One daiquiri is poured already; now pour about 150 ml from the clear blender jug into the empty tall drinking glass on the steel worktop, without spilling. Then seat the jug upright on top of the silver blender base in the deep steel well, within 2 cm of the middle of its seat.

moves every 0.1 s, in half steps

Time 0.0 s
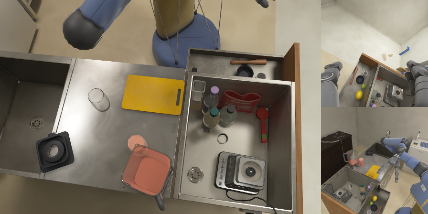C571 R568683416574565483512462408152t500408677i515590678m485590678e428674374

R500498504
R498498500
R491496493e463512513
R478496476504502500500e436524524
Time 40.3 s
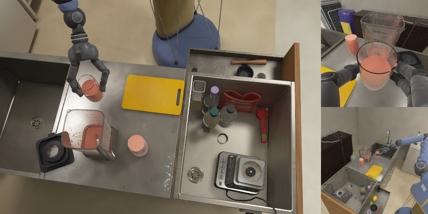C571 R417736349512559420401500485061t500459676i515541678m485543678e351661509

hold
R502496504
hold
hold
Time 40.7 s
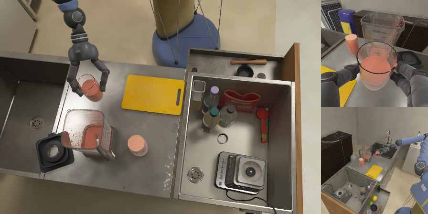C571 R417736349512559420401500485061t500459676i515541678m485543678e351661510

hold
R506488497502498498500
R509478493506496497500
R519458482510492495500e502490474
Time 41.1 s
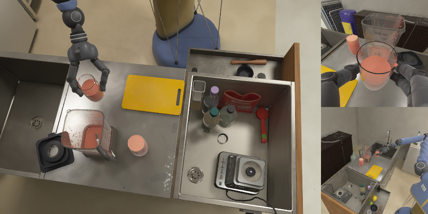C571 R417734349514560421401501484061t500459676i515541678m485543678e351660509

R528438471513486491500
R533424465517482488500
R537416463521480488500
R539410460521480486500
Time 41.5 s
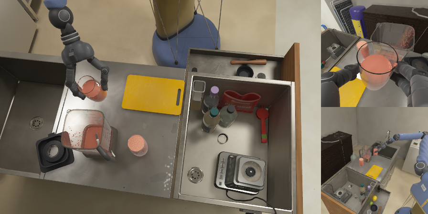C571 R424719342528568432405512473061t500459676i515541678m485544678e353654499

R538412458521480486500
R533420461519482486500
R525432464521484486500
R513452469523490486500e512496427
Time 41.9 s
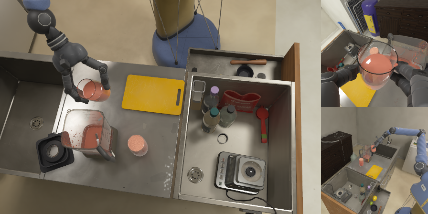C571 R431703333544573448411527463061t500459676i515541678m485544678e357648483

R502474472523494486500e510504433
R494488474523498486500e511502439
R488494479523500486500e513500443
R488494479523500486500e517496442
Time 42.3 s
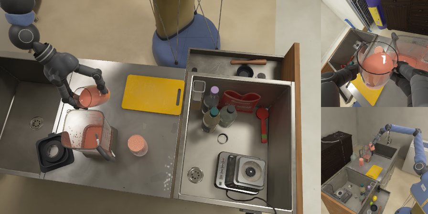C571 R430700328554576463416544467061t500459676i515541678m485544678e359648470

R488496481523500488500
R490496481521500490500
R491498485519500490500
R495496490513500493500
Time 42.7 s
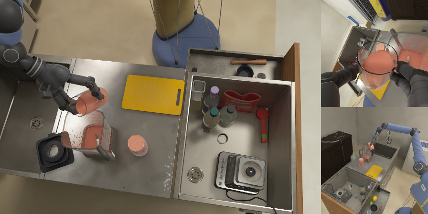C571 R428701323561576476421556475061t500459676i515541678m485544678e363646460

R498494498508500497500
R498494502
hold
hold
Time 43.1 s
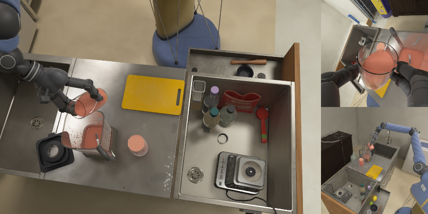C571 R428701322562576478421558477061t500459676i515541678m485544678e364645457

hold
hold
hold
R501494506
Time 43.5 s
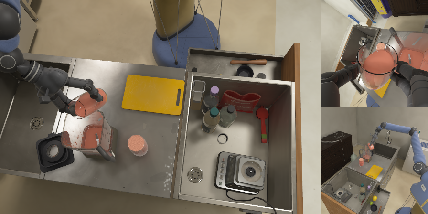C571 R428701322562576478421557477061t500459676i515541678m485544678e364645457

R499492508
hold
hold
hold
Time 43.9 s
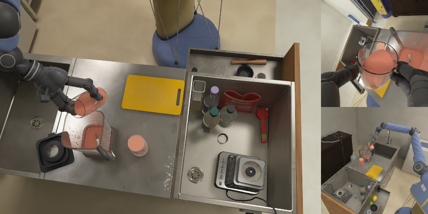C571 R428701323562576478421557477061t500459676i515541678m485544678e364645458

hold
hold
hold
hold
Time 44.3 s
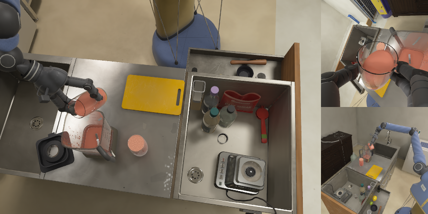C571 R428701323562576478421557477061t500459676i515541678m485544678e364645458

hold
hold
hold
R500494504502500498500
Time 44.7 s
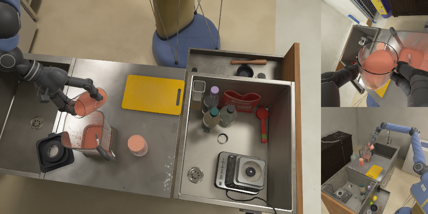C571 R427701323562576478421557477061t500459676i515541678m485544678e364645458

R498494502504500498500
R498496500508500497500
R500494500512500495500
R500494500513500493500
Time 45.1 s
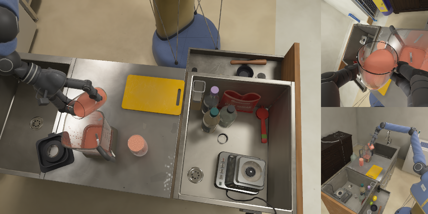C571 R427701322564575482423561481061t500459676i515541678m485544678e366644455

R498494500511500493500
R498494500512500495500
R498494502510500495500
R500494502510500495500
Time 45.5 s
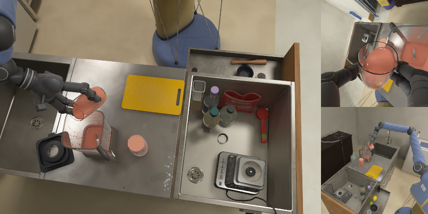C571 R427700322567573488426566486061t500459676i515541678m485544678e368643451

R498494502510500495500
R500492502508500495500
R500492504508500495500
R500494504508498495500
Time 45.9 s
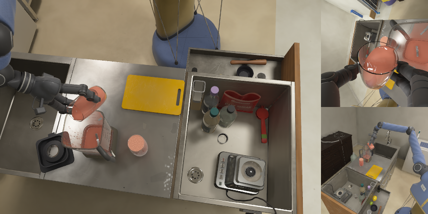C571 R427700322570571493429569491061t500459676i515541678m485544678e370642447

R500494504508500495500
R500494504508500497500
R498494504508500495500
R500494504508500495500
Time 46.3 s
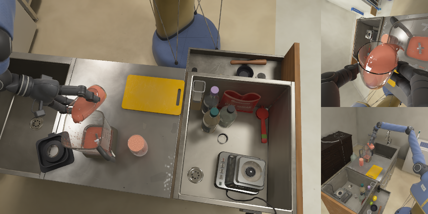C571 R427700322572569497431572494061t500459676i515541678m485544678e372641444

R500494504508500495500
R500494502508500495500
R500494502510500495500
R500496502510500497500
